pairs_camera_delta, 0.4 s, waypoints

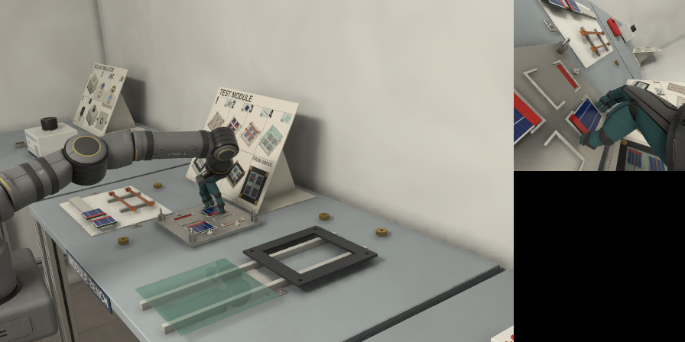R -109 89 1525, 20 90 38, -56 -21 80, 53, tips 12 6 105, 18 72 106, 3 71 106. Base. Camera 565, -8 -95 -30

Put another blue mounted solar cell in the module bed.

position x=+0 y=-5 z=-1 grip=+4 thumb thumb_x=+0 thumb_y=-2 thumb_z=+0 index index_x=+0 index_y=+3 index_z=+0 middle middle_x=+0 middle_y=+3 middle_z=+0 | base forward=+0 left=+0 turn_left=+0.0
